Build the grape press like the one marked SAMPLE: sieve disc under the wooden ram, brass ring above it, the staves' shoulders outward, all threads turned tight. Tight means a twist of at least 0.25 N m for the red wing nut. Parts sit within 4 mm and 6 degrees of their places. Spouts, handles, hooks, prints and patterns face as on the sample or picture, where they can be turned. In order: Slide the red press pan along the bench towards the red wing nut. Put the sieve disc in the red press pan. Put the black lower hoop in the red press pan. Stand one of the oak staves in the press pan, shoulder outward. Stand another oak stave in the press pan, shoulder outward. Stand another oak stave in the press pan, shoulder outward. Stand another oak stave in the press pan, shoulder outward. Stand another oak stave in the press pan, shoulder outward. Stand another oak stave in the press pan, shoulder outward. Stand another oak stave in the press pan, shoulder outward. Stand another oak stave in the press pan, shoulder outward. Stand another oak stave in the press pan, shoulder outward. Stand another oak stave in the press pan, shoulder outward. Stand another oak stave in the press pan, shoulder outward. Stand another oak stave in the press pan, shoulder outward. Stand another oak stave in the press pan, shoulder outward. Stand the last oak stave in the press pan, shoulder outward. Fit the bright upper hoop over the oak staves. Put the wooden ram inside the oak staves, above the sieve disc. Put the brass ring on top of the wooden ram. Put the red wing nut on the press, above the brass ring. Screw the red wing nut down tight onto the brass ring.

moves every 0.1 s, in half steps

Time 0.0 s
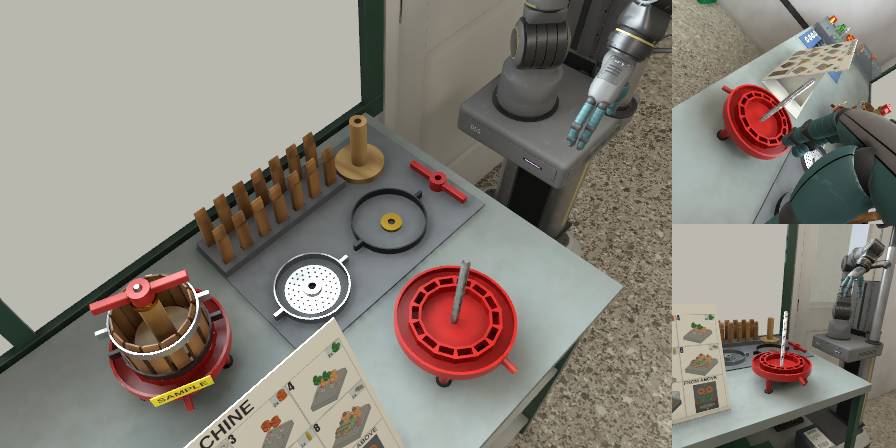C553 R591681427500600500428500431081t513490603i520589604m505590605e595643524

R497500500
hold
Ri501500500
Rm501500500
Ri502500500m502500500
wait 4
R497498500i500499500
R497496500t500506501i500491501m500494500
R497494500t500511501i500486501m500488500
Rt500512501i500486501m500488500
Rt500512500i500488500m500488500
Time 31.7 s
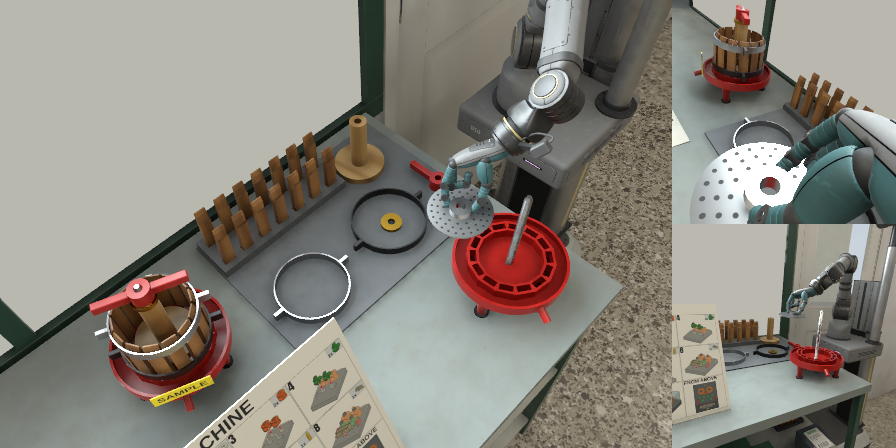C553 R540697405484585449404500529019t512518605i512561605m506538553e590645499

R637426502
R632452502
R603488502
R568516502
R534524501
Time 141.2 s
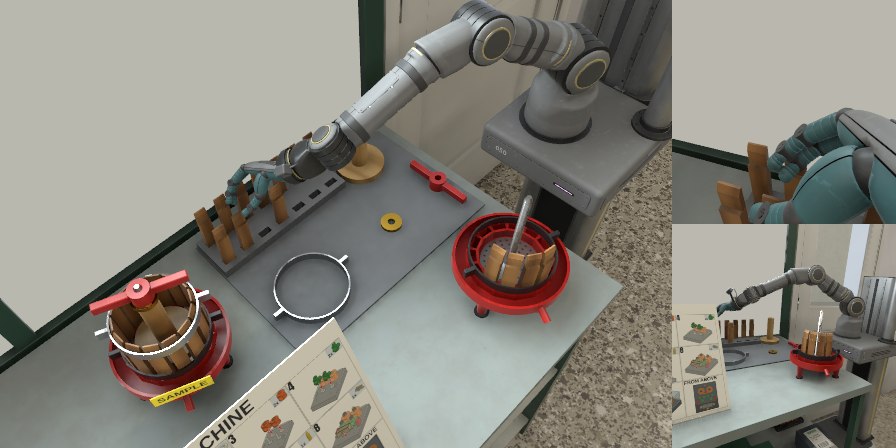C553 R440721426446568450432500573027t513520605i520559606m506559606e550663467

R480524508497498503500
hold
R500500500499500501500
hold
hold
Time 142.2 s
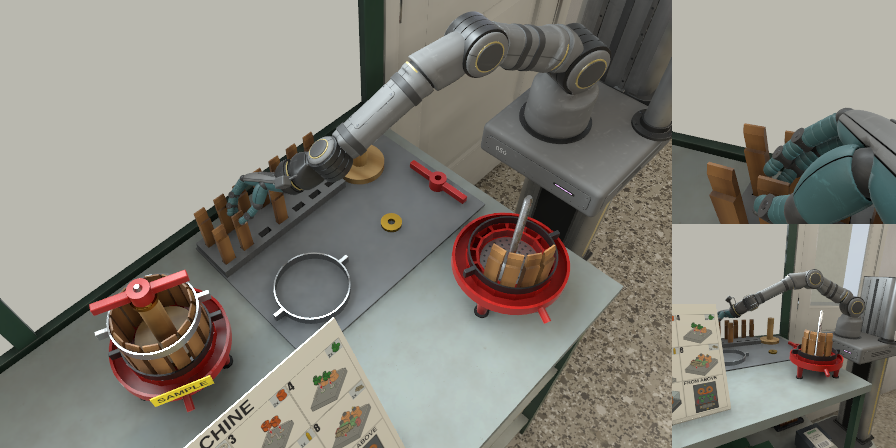C553 R439729426446567449432500573013t513526605i520552606m506552606e547668465

Rt500505500i500494500m500494500
Rt500505500i500494500m500494500
Rt500505500i500493500m500494500
Rt500503499m500496499
Rt500505498i499497498m499497498
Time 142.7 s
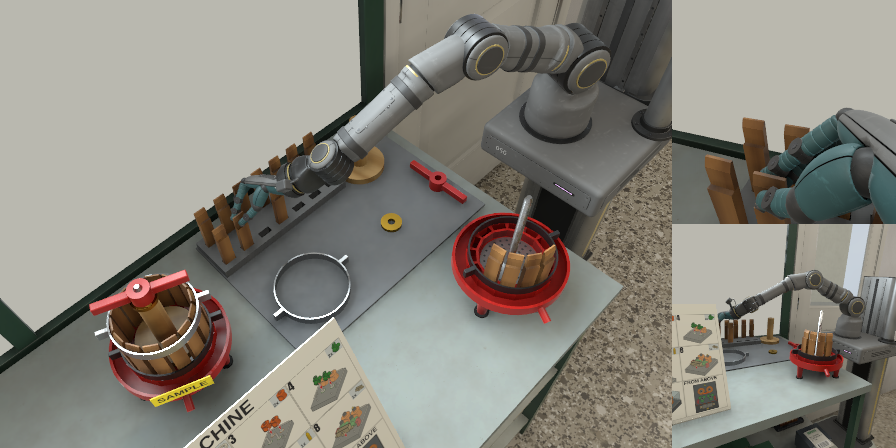C553 R439730426446567449432499573003t513529605i520545606m506545606e547669465

Rt501510496i499497498m499496497
Rt501513496i499497498m499495497
Rt502513496i499498498
Ri499498498
Rt502512496i499498498
Ri500498498
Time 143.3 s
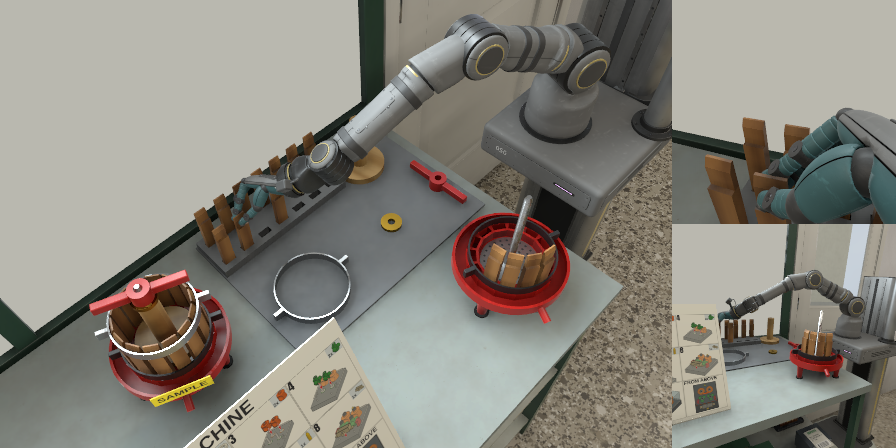C553 R439730426446567449432499573002t512530605i519544606m505545605e547669465

R501500501i500498498
Ri500498498
Ri499498498
Ri499498498m500496498
R500500500
Ri500498498
R500490500i500498498
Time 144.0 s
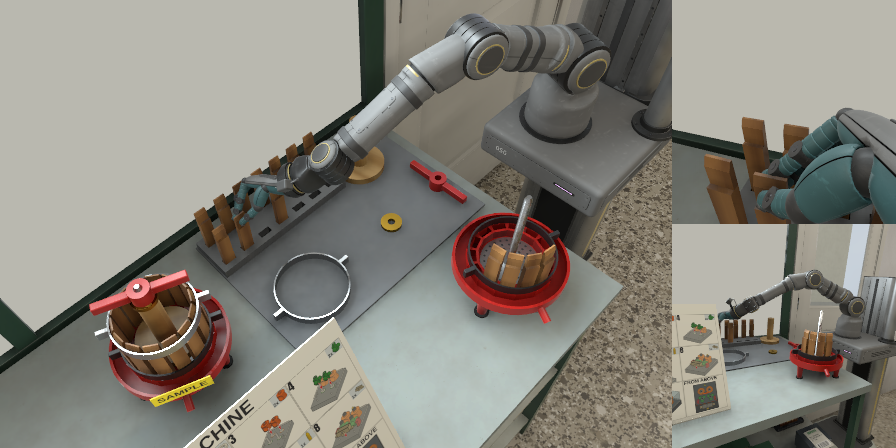C553 R439730426446567449432499573002t512530605i520544606m506545605e548669465

R499470501499500499500i500498498
R497444503i499498498
R497422503i499498498
R514408498
R544404491500498500500
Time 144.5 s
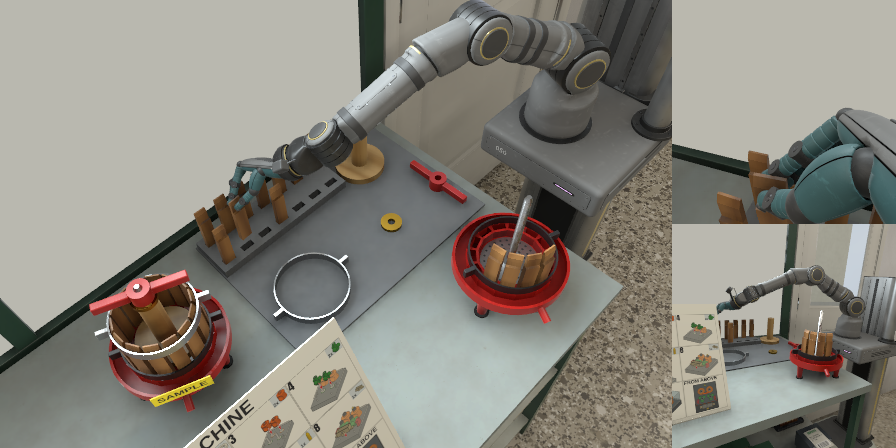C553 R440716426446567449432500573002t512530605i519544606m506545605e549664468

R580404485500496500500
R611406481500494500500
R629410477500492500500
R637412473500492500500
R637414473501492499500i500498498m499496498
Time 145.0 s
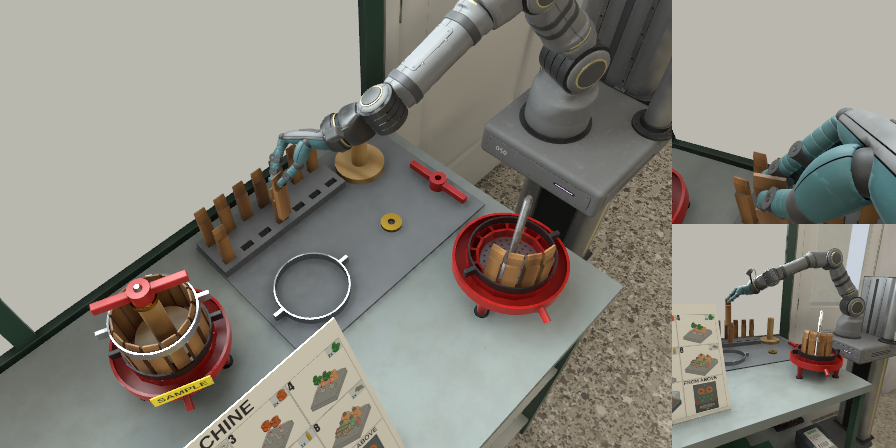C553 R465696421448566446428500570002t512530605i519544606m506545605e567644473

R638414474501494499500
R638414474501492499500
R638414474
R635414474500492497500
R637412473500492497500
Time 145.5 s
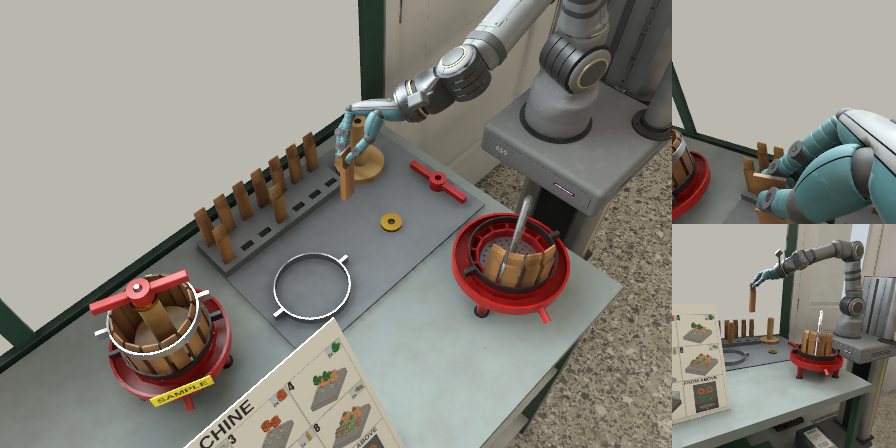C553 R494678416451567444425500566002t512530605i520543606m505545605e590633480

R637412473499492499500
R637412473500492500500
R637414473
R635412471501492499500
R637414473500492497500i499498498
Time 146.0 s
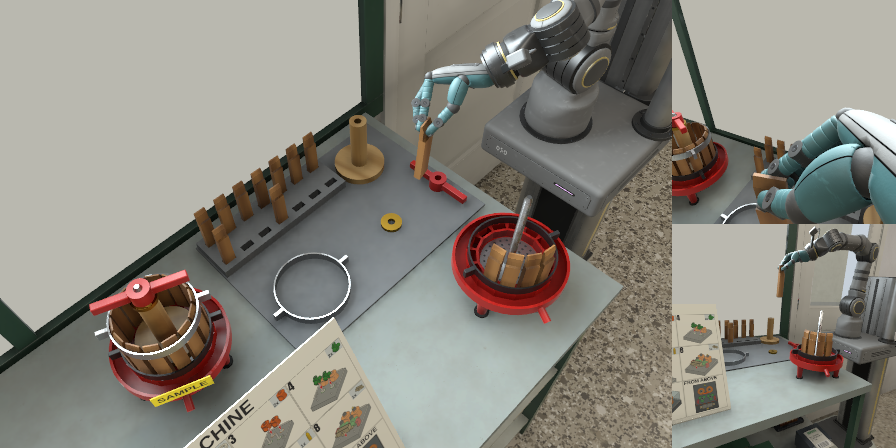C553 R524659411454566441421500562002t512530605i520544606m505545605e608632489

R638418471500492497500
R644436472499492499500
R649462469500490500500i500498498
R645506470500490500500i500498498
R632554474501490499500
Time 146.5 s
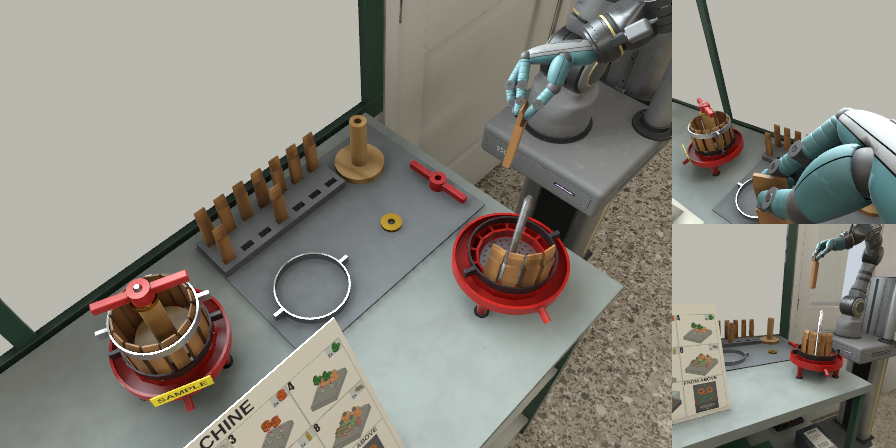C553 R556651405458566438417500556002t512530605i520543606m505545605e616633495

R608600478500490497500
R585630483500490497500
R568644485
R560650488500492500500i499498498
R550646489
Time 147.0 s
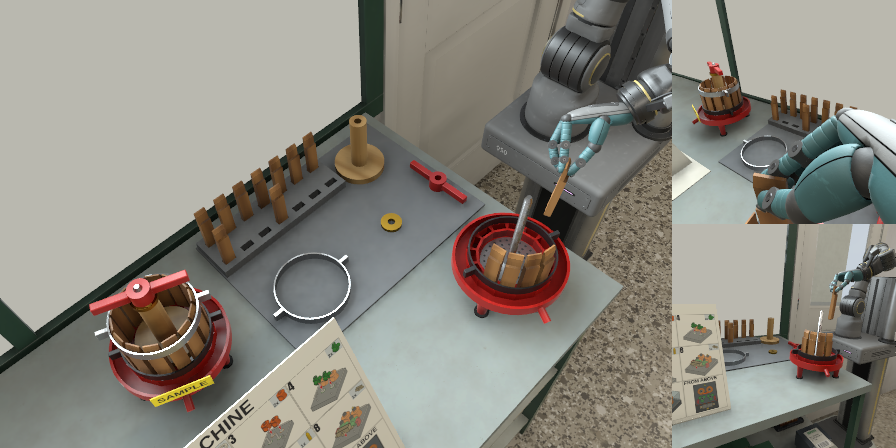C553 R574679401461566436414500551002t512530605i519544606m505545605e618634497

R539636488501494499500i499498498
R523618489500496497500i500498498
R509600489i500498498
R500572492i500498498m500497498
R499540496i499498498
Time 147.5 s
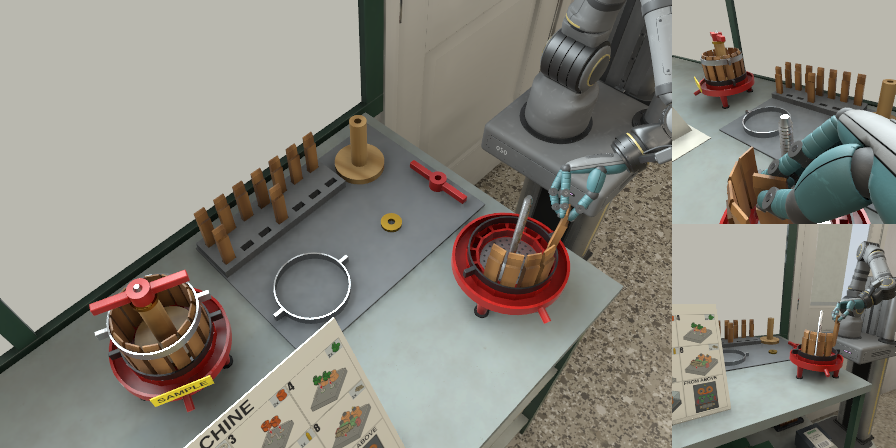C553 R578702399463566435413500549002t512530605i520543606m505545605e608632485

R499514499i499498498
Rt502512496i499498498
Ri500498498
Ri500498498
Ri500498498
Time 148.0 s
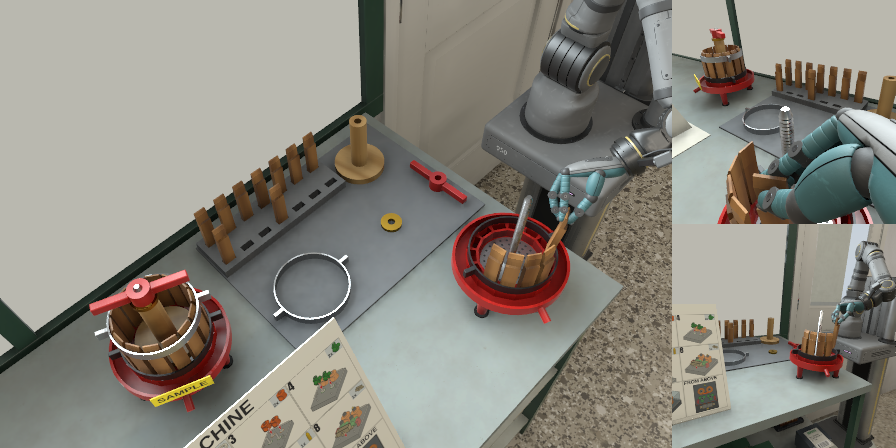C553 R579703399463567435413500549002t512530605i520543606m506546605e607632483

Ri499498498
R494500500i499498498
Ri499498498
Ri500498498
Ri500498498
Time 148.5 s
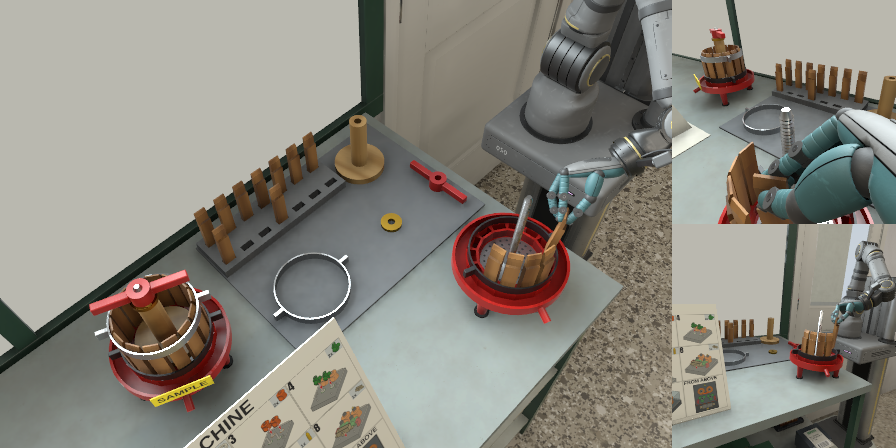C553 R578703399463567435413500549002t512530605i519544606m506546605e607632483

Ri500498498
Rt503512496i499498498
R497500500499502499500i499498498
R493502496493510493500i499498498
R492506491486520488500i500498498
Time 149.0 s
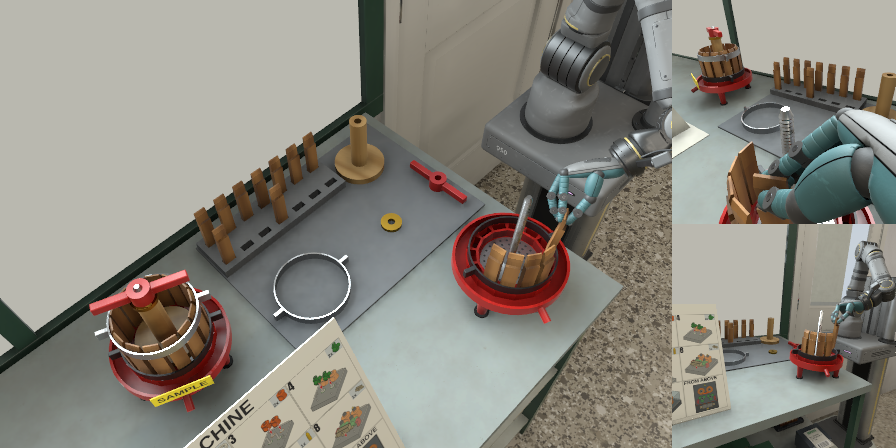C553 R578703399463566435414503552002t512530605i519544606m506546605e606632483

R492514491486518488500i500497498
R495522494i500498498
R497526497i499498498
R500526497i499498498
R500524494
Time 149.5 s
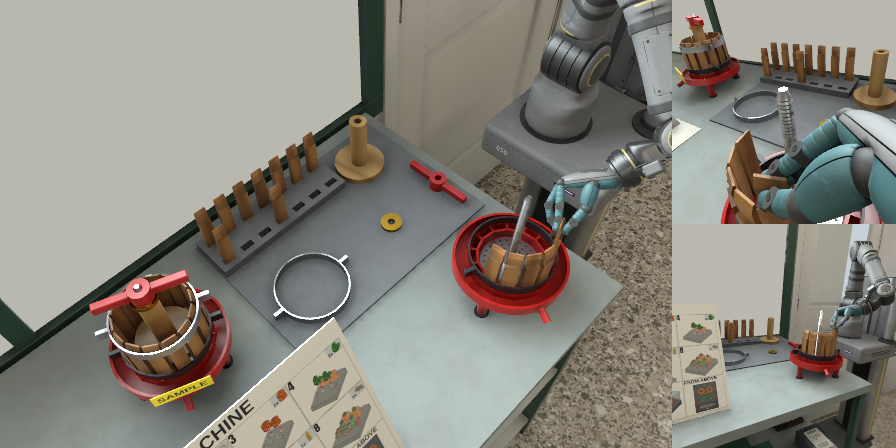C553 R577708397461564434418509557002t512530605i519543606m506546605e599632477

R503522494i500498498e466510469
R502514496i500498498
Ri500498498
Ri499498498
R499500501i499498498
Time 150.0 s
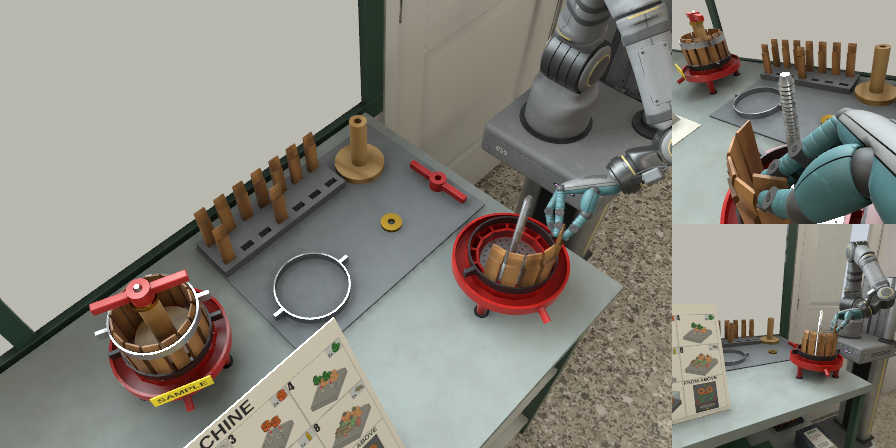C553 R578710397461564434418509557002t512530605i519543606m506546605e595634473

hold
Ri500498498
R499502501500502500500i500498498
R499506501500502497500i500498498m499496499
R497510500i499498498
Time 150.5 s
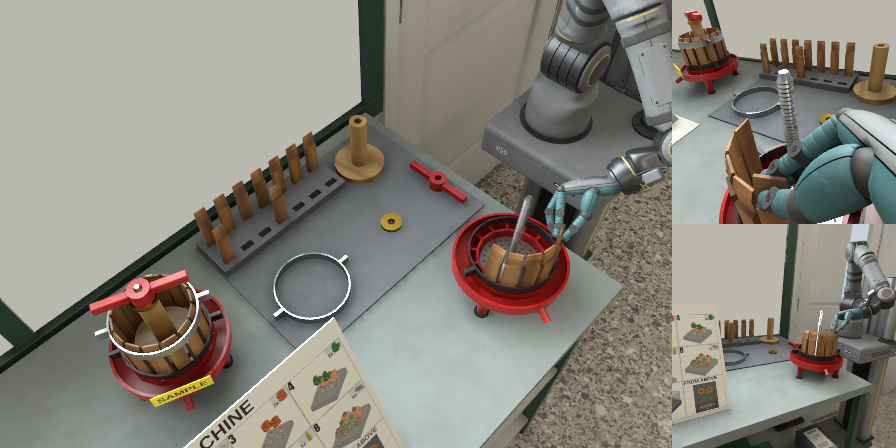C553 R578711397461565434419510557002t512530605i520543606m505546606e594634472

R497512500i499498498
R497514500
R499512501i500498498
R499512501i500498498
R499512501i500498498
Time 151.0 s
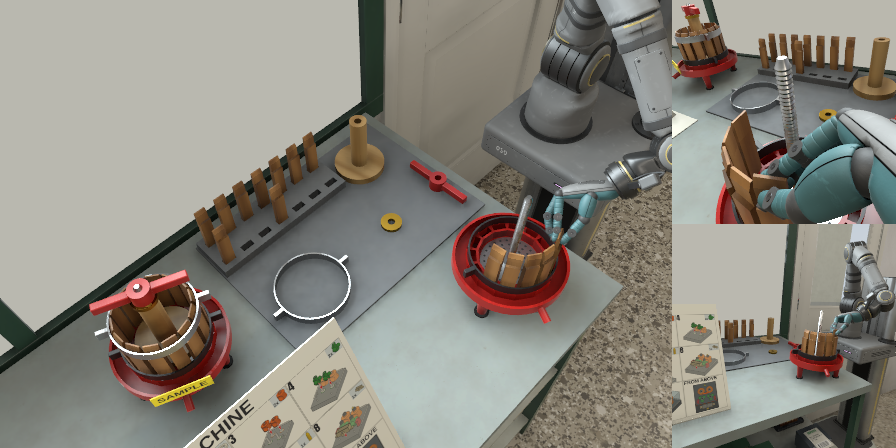C553 R578713397461565434419510557002t512530605i520543606m505546606e592635470

R497514500i499498498
R497514500i499498498
hold
Ri500498498
Ri500498498
Ri500498498
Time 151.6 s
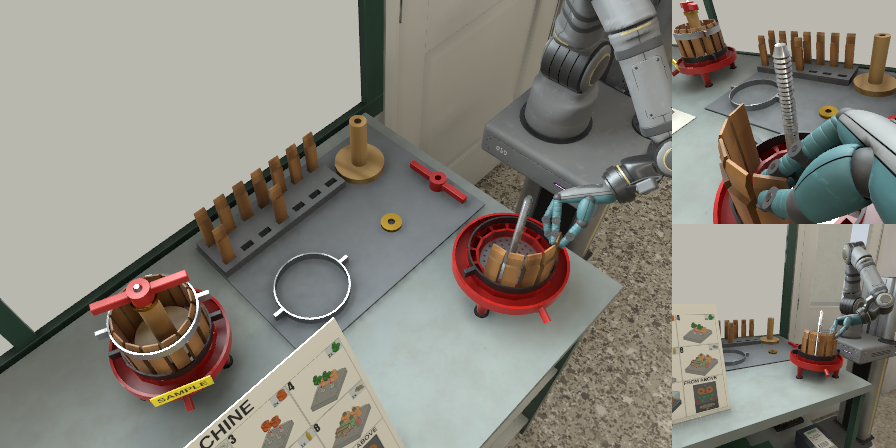C553 R578716397461565434419510557002t512530605i520543606m505546606e591636468

Ri499498498
Rt502509497i500501500m500497498
Rt501503499i500499500m500499499
R499502501t500499500i500501500m500501500
Rt500499500i500501500m500501500
Rt500498500i500502501m500502500
R497502500t500498500i500506501m500503500
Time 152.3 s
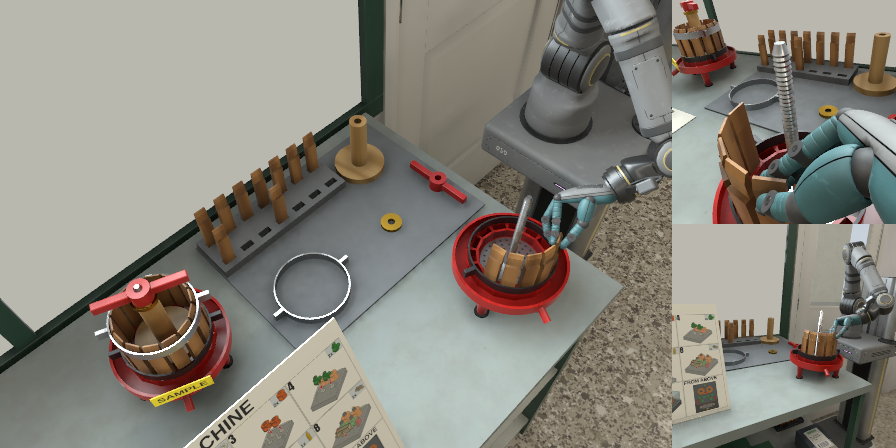C553 R578716397461565434419510557005t512528605i519544606m505547606e591636468

R497498500t501495499i500509500m500506500
R497472500t501491500i500514500m500510500
R497440500m500510500
R499410501t500496500i500508499
R499398501t500499500m500503500
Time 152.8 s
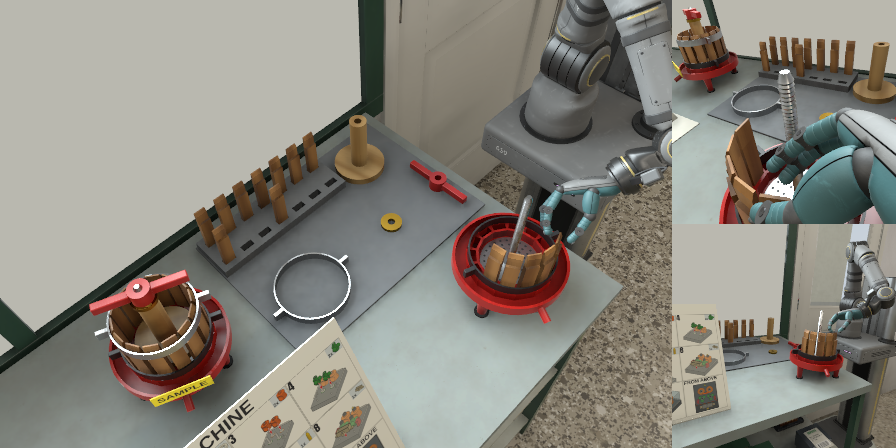C553 R578708397462565434419510557027t512519605i520558606m505559606e596633474

R499384501
R500378500
R500388500
R499412501
R496448501
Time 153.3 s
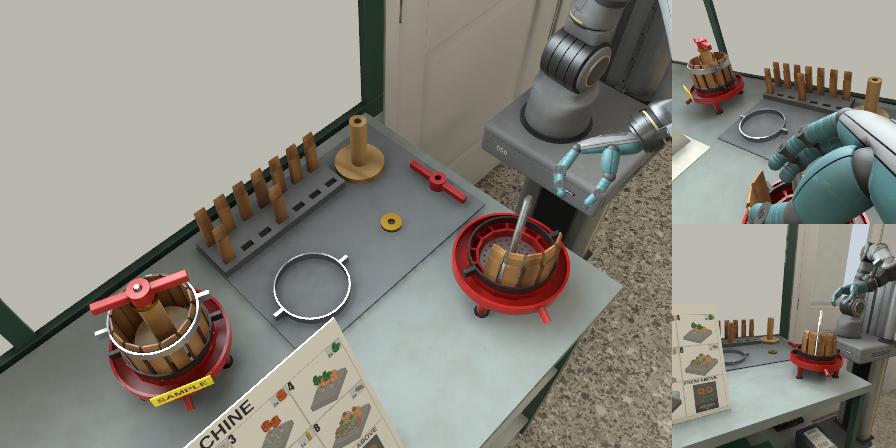C553 R578685397462565434419510557028t512519605i519560605m505559606e614632489

Ri501499500
R497494500
hold
hold
B500499500
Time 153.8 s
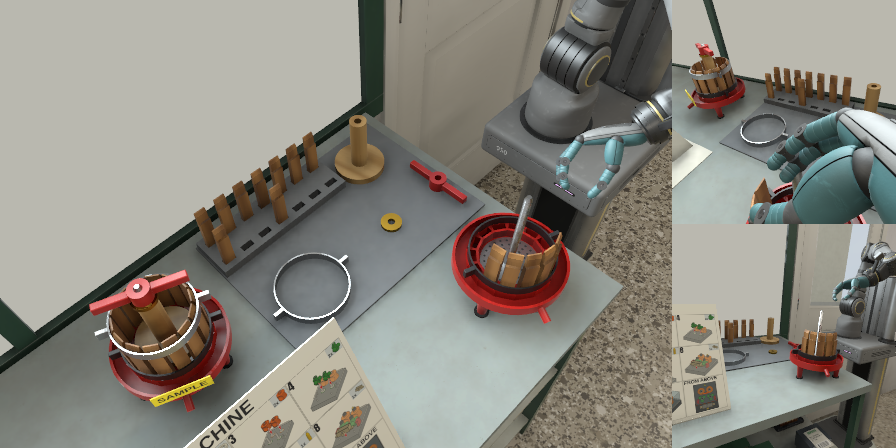C553 R578682397462565434419510557027t512519605i520559605m505560606e615633490

B500490500
B500475500
B500459501
B500452501
B500455501
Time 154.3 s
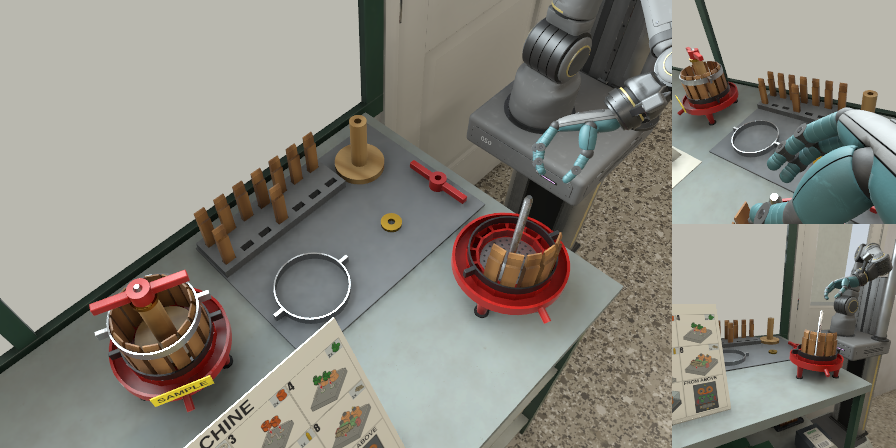C553 R569682407462565434419510557027t512519605i520559605m505560606e606633500

B500467500
hold
hold
R503500494
hold
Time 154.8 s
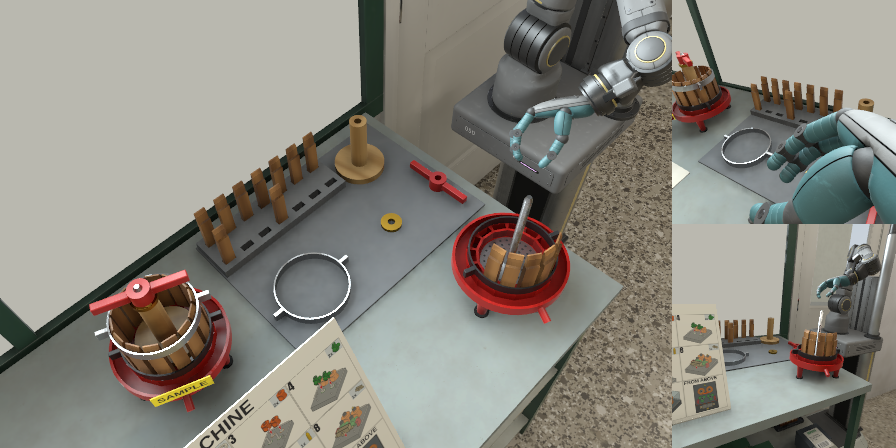C553 R564682412462565434419510557027t512519605i520559605m505560606e600633506

hold
hold
hold
hold
R493500498
R482498490497500494500
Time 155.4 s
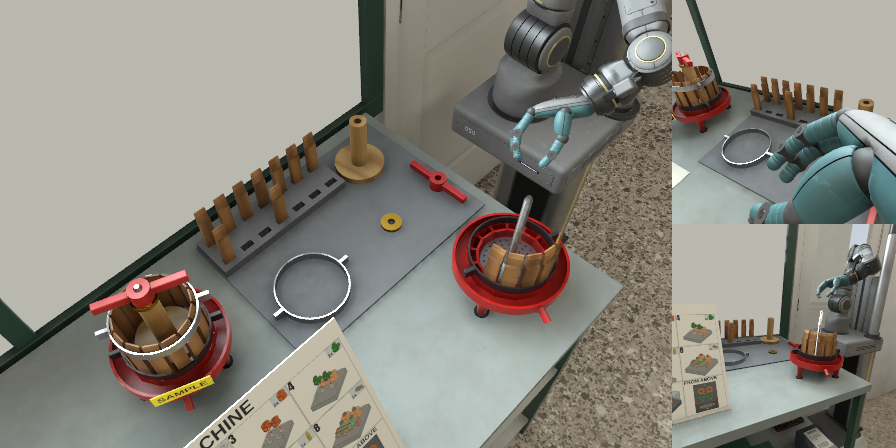C553 R563682412462565434419510557027t512519605i520559605m505560606e600632506

R458496476496502487500
R428496461491504479500
R387498447488506473500
R345506443482508470500
R299518448481512471500
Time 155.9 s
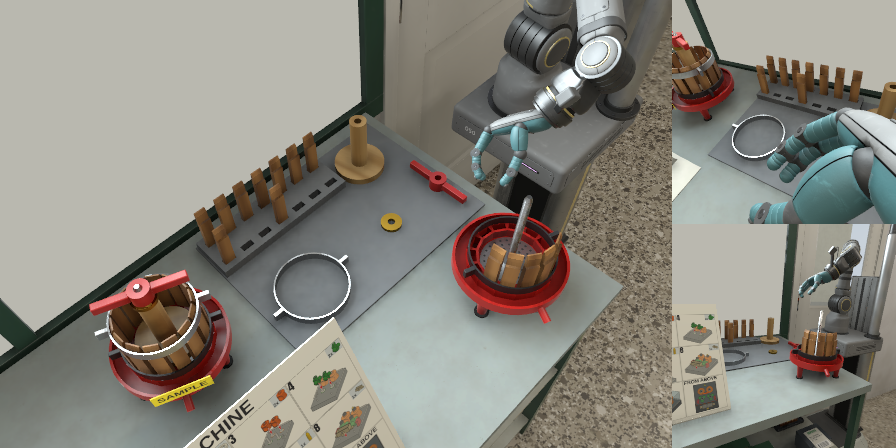C553 R543682402470566431424528559027t512519605i520559605m505560606e590632498

R255536465481516477500e389518435
R219556491483520485500e382532430
R198578524490520495500e385546430
R193594562498522507500e383560434
R204602598507518519500e389572440
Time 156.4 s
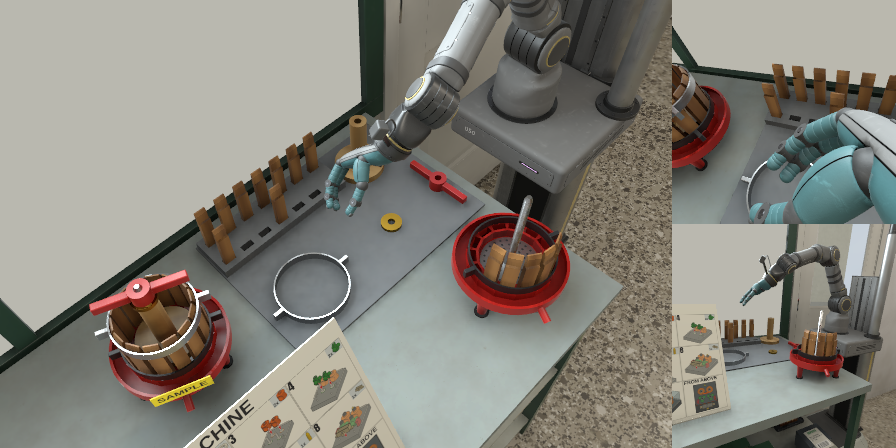C553 R483696404465563430436538567027t512519605i520559605m505560606e564639483

R231600622516516526500e400580449
R266590633525508532500e412582456
R307574627530504532500e427580464
R347558612532498528500e440574471
R387542590530496524500e455562479
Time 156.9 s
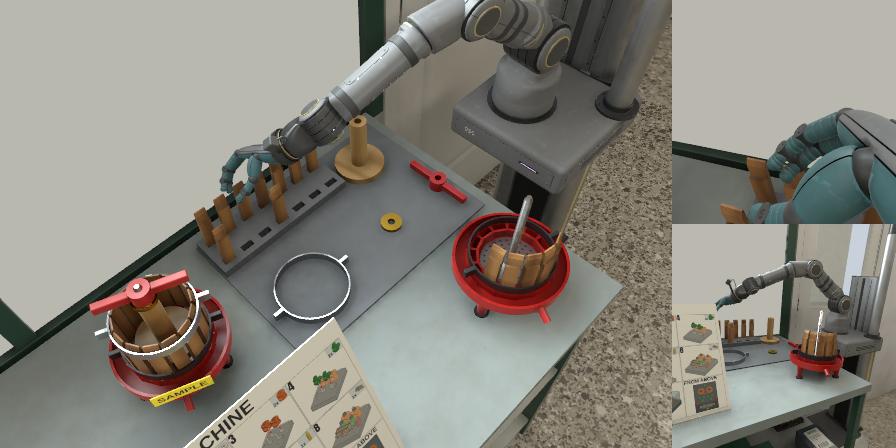C553 R437714430450566444434512574027t512519605i520559605m505560606e545656475

R422528566524496519500e469548485
R455516540515496513500e483530488
R478506518
hold
R499498501501500501500
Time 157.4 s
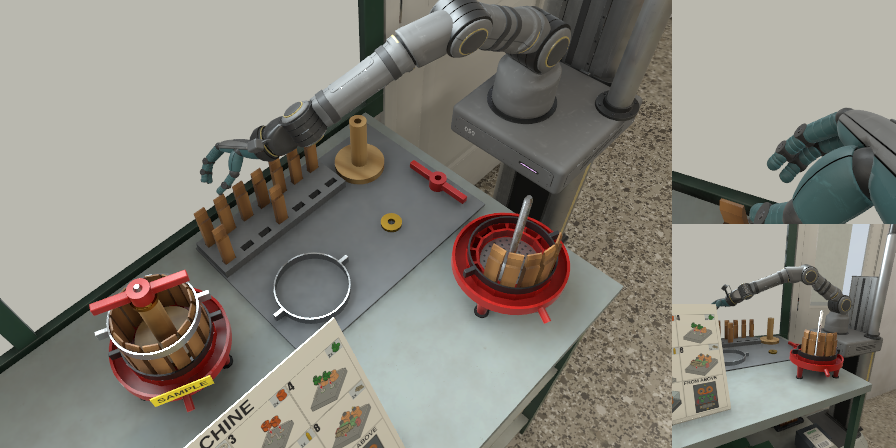C553 R428717437446567449431501573027t512519605i520559605m505560606e541662473

hold
R500500500
R500504500
R501522499
R503540500
